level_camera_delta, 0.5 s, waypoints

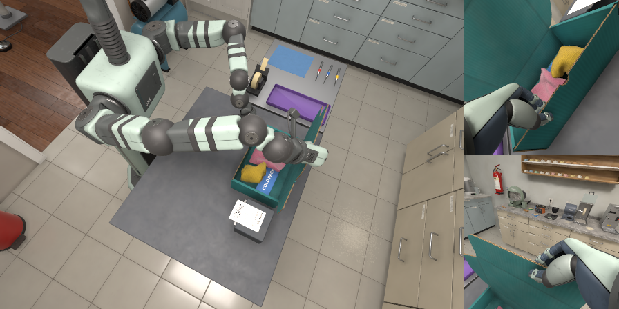R 266 586 320, 27 76 59, 90 1 -43, 2, tips 13 28 105, 17 44 105, 3 43 106, -10 44 102. L 139 853 502, 0 100 0, -83 0 55, 0, tips 13 -32 105, 18 -45 106, 3 -44 105, -10 -42 103. Base. Camera 929, 5 89 44, 100 -5 0

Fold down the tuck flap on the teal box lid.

R494502504496500492498t501517494i500494497m500493497r500493499 L500500501t501482493i499511496m500502498r501503498 B500500500
